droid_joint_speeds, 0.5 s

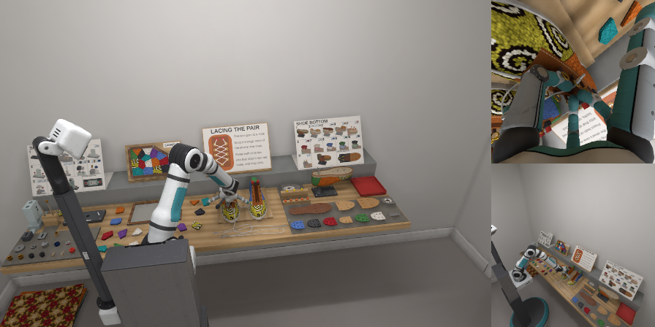R joints 38 29 115 83 29 -109, 604 -270 106, 66 9 -74, 75 -9 66, 15, tips 0 -16 132, 110 -36 131, 9 11 133, -9 13 133, -112 -37 130. Torso joints 692. Base. Camera -833 -279 1203, 85 -6 -53, -10 -99 -5

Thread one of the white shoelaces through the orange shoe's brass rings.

[-0.19, -0.15, -0.01, -1.02, -0.34, 0.93, 0.92, 0.000, 0.003, 0.000, 0.001, -0.001, -0.002, 0.000, 0.000, 0.000, 0.003, -0.005, -0.001, 0.000, 0.000, 0.000, 0.000, 0.000, 0.000, 0.000]
